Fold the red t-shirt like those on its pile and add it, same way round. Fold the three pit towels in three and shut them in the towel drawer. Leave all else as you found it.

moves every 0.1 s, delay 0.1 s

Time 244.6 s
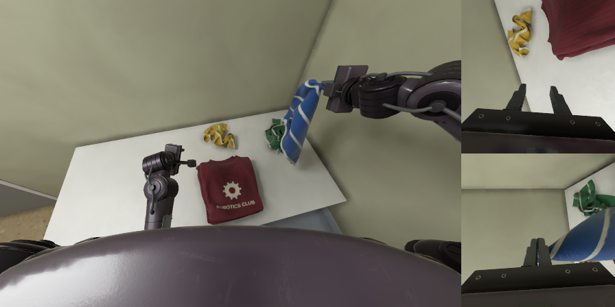C558 R574573362499544590502590456003e629561251 L445647337499578562483561423045e454623215 E500557

R493466499505500501500
R493466499505500501500
R493467500506501501500
R493466500506501500500
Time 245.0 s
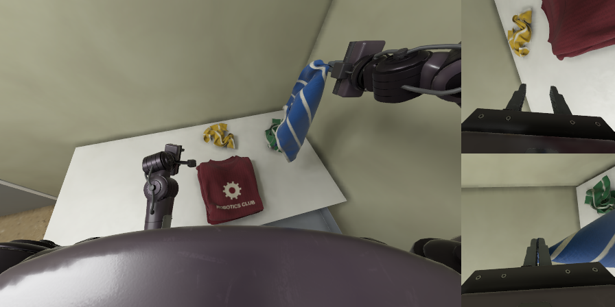C558 R572560362499539592501592461003e628561256 L445647337499578562483561423045e454623215 E500557

R493466499505500500500
R493471499504500501500
R496484499
hold
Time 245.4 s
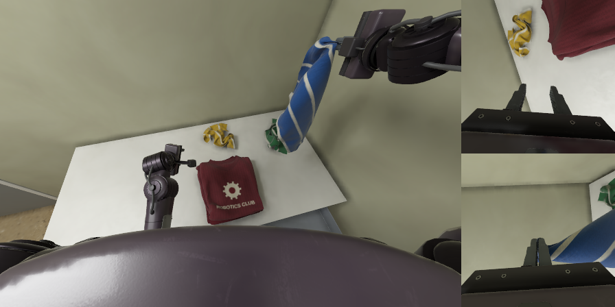C558 R569546363499531595500595469003e625561264 L445647337499578562483561423045e454623215 E500557

R498499498501500500500
hold
hold
hold
